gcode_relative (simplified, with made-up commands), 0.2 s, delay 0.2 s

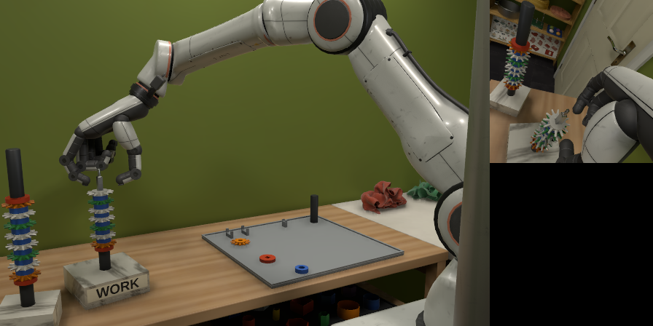R 623 431 219, -12 7 -99, 34 94 3, 30, tips 23 31 156, 23 102 158, 9 62 105, -14 58 93, -31 56 82. Base. Camera -384 588 448, 89 -42 -19, -43 -90 -1

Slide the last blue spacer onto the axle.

G91 G1 X-6.9 Y-38.5 Z-12.8 A0.1 B0.2 C-0.9 S30.0
M100 (little) -0.4 -1.1 0.6
